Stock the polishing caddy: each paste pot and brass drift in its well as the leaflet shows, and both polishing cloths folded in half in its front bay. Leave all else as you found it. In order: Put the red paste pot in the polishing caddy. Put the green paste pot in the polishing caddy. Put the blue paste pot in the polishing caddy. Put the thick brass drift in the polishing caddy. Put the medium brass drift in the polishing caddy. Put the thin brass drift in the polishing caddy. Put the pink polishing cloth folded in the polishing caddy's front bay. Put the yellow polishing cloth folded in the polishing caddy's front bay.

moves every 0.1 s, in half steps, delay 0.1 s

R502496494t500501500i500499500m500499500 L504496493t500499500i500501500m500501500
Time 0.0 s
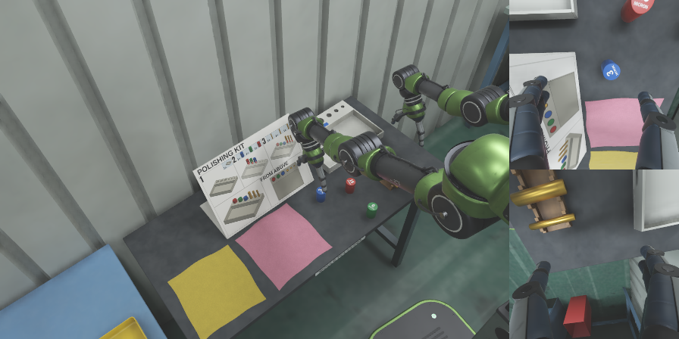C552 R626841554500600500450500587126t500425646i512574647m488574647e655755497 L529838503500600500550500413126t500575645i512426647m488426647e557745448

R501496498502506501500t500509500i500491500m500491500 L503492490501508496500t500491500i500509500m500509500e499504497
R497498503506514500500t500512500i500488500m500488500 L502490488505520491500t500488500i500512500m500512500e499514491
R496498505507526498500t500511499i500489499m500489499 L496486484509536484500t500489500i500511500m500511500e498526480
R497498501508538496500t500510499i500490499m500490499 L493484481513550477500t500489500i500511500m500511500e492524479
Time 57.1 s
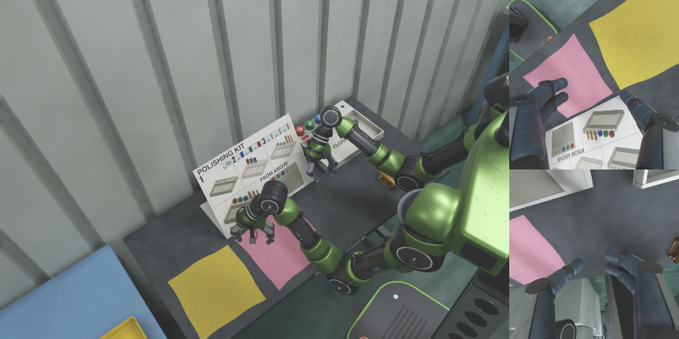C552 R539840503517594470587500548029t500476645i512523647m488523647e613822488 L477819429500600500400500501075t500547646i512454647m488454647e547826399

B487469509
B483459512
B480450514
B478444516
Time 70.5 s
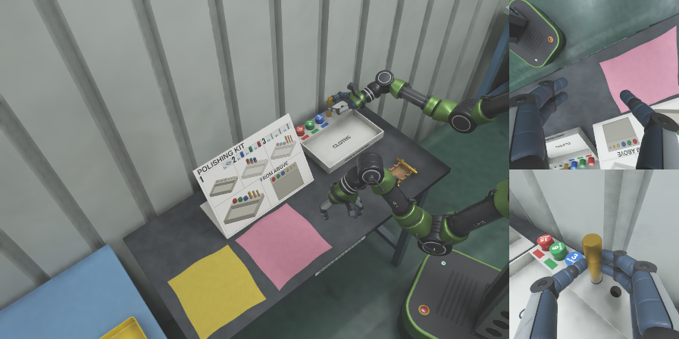C552 R556845599413543523524498597015t500483645i512516646m488516646e673815546 L547819448500600500401500487075t500547646i512454647m488454647e620826429

R503512497
R503512500
R503512500
R503512500
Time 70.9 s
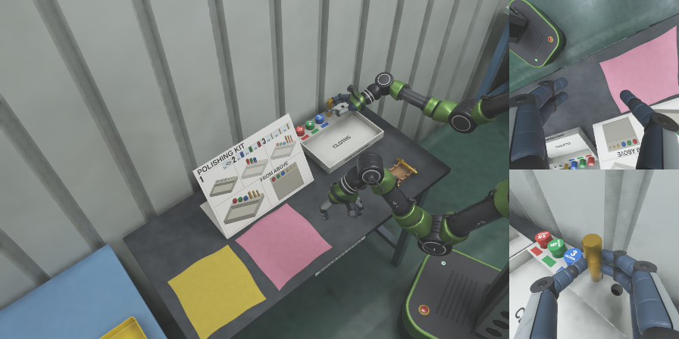C552 R556847599413543523524498597015t500483645i512516646m488516646e673815546 L547819448500600500401500487075t500547646i512454647m488454647e620826429

R501512499
R503512497
R503514497
R503514497
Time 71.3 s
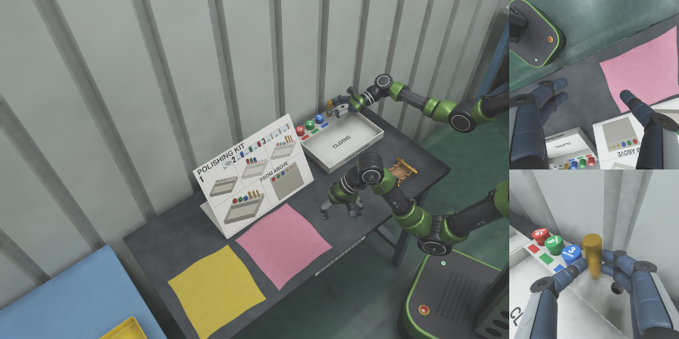C552 R556850599413543523524498597015t500483645i512516646m488516646e673815546 L547819448500600500401500487075t500547646i512454647m488454647e620826429

R503512497
R501512499
hold
hold
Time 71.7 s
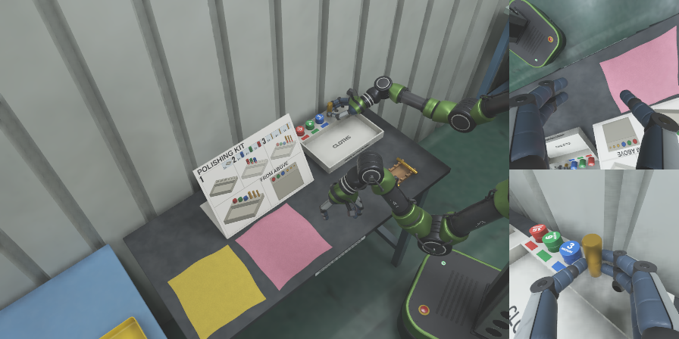C552 R556853599413543523524498597015t500483645i512516646m488516646e673815546 L547819448500600500401500487075t500547646i512454647m488454647e620826429

R504500499
hold
hold
Rt500506498i500493498m500494498
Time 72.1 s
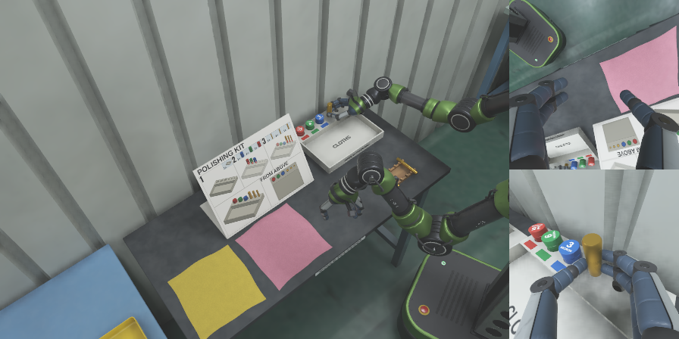C552 R555853599413543523524498597015t500483645i512516646m488516646e673815547 L547819448500600500401500487075t500547646i512454647m488454647e620826429

Rt500499500i500499500m500499500
Rt500499500i500502500m500502500
Rt500498500i500503500m500503500
R501500499t500497500i500504500m500504500
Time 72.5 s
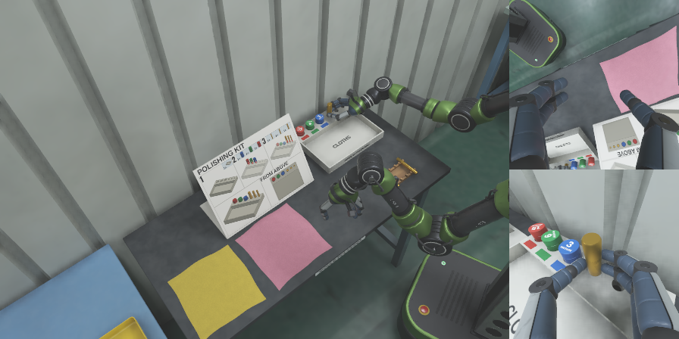C552 R556853599413543523524498597019t500481645i512518646m488517646e673815547 L547819448500600500401500487075t500547646i512454647m488454647e620826429

Rt500497500i500504500m500504500
Rt500497500
Ri500502500m500503500
Rt500498500i500502500
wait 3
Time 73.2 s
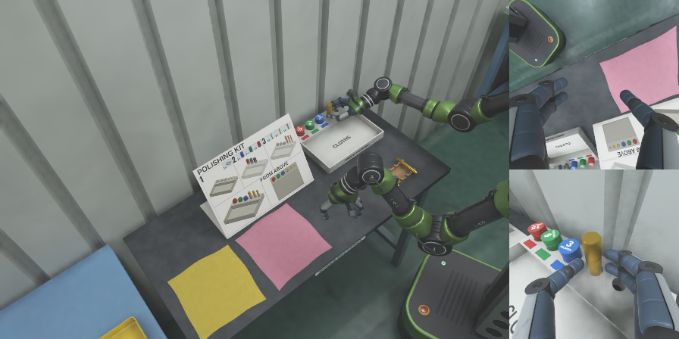C552 R556853599413543523524498597030t500476645i512523647m488523646e673815547 L547819448500600500401500487075t500547646i512454647m488454647e620826429

R524486493499500499500t500502500i500498500m500498500
R548472483496502496500t500503499i500497499
R574456464489508483500t500501500i500498500
R591444441480512472500t500504499i500496499m500497499
R592442417473518462500t500500501i500500501m500499500
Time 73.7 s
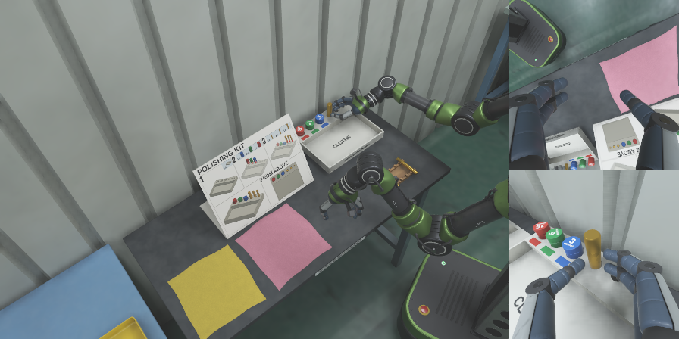C552 R559851598414545522525499597026t500478645i512521646m488522646e677819543 L547819448500600500401500487075t500547646i512454647m488454647e620826429

R588444399469520455500t500503500i500497500m500497500
R578452383468522450500t500498501i500501501m500501501
R570456374466522449500i500501500
R564462369466524449500
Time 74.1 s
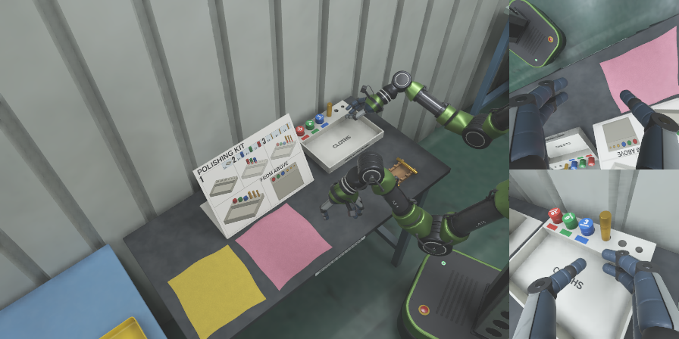C552 R573843586426564522534506594022t500480645i512519646m488519646e685826534 L547819448500600500401500487075t500547646i512454647m488454647e620826429

R560464364466524449500
R556466363466522449500
R554470362466522449500
R552474362466522449500
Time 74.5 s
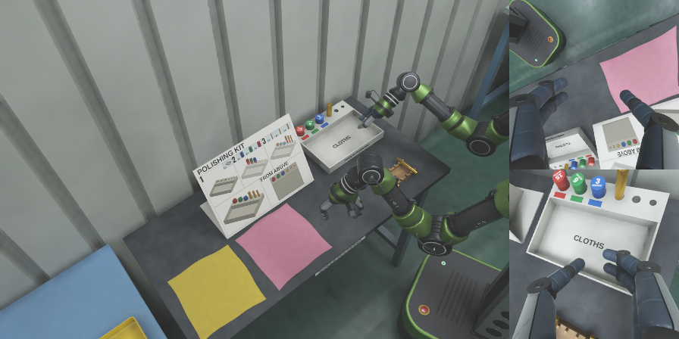C552 R584838563452586516549512586026t500478645i512521647m488521647e686828527 L547819448500600500401500487075t500547646i512454647m488454647e620826429

R550478360465524448500
R549482359463524446500
R547490360463524446500
R546502364462524445500
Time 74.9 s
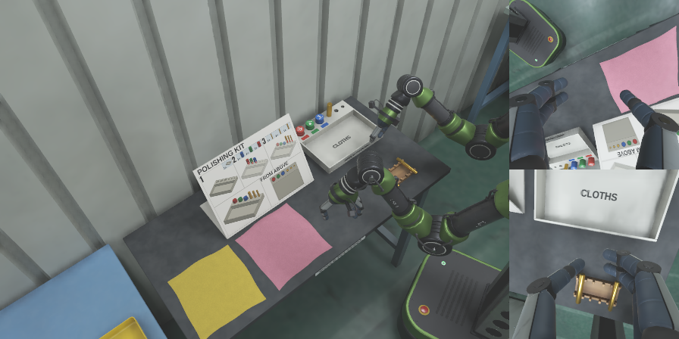C552 R593834542478598503562511577026t500478645i512521647m488521647e683827523 L547819448500600500401500487075t500547646i512454647m488454647e620826429

R543518373461526443500
R536546394462524445500
R527572420465522450500
R517584449476516465500
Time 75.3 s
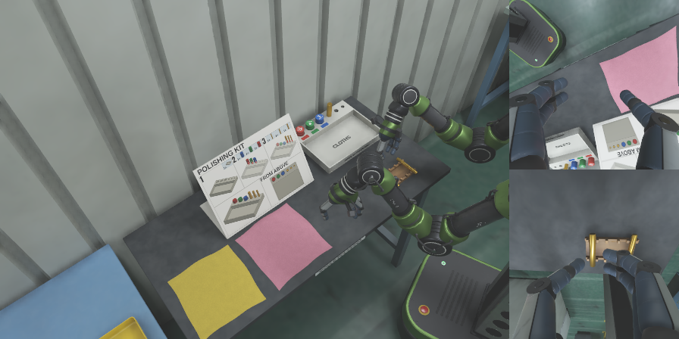C552 R600837521506599484575506566026t500478645i512521647m488521647e680827519 L547819448500600500401500487075t500547646i512454647m488454647e620826429

R511578475485510479500
R506554489
hold
hold
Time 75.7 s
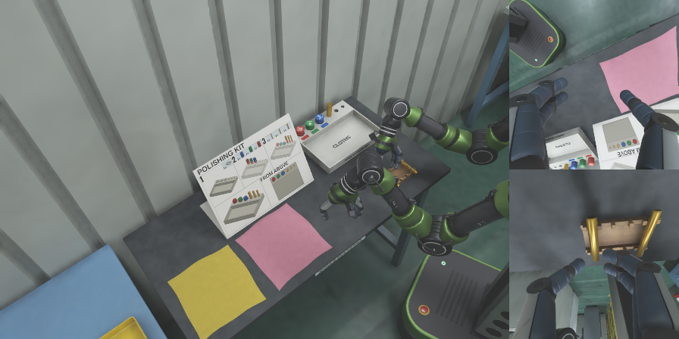C552 R602848515520594473579500561026t500478645i512521647m488521647e682828518 L547819448500600500401500487075t500547646i512454647m488454647e620826429

R503504500
hold
hold
hold
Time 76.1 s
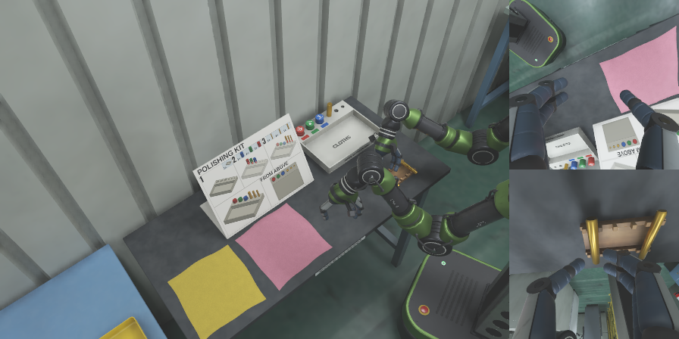C552 R602850514521594472580500560026t500478645i512521647m488521647e682828518 L547819448500600500401500487075t500547646i512454647m488454647e620826429

hold
R501498501
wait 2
R501516501
R501532501
R504546501
R504548501501500501500
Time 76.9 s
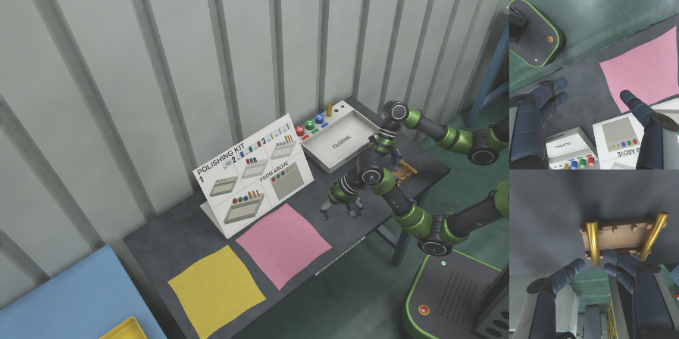C552 R602852515521594472580500560026t500478645i512521647m488521647e683828518 L547819448500600500401500487075t500547646i512454647m488454647e620826429

R503546500
R503542500
R503530500
hold
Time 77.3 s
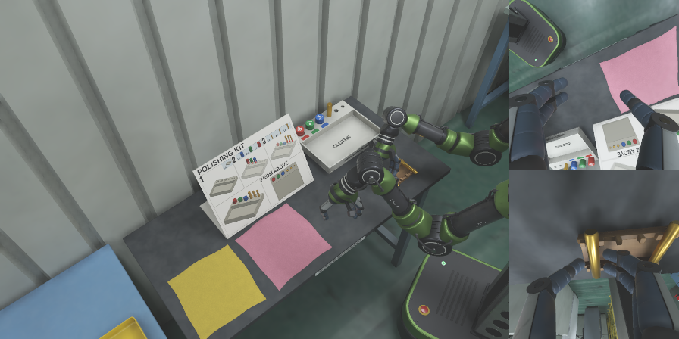C552 R602859515521594473580500560026t500478645i512521647m488521647e685829517 L547819448500600500401500487075t500547646i512454647m488454647e620826429

hold
hold
hold
Rt500505500i500495500m500495500
hold
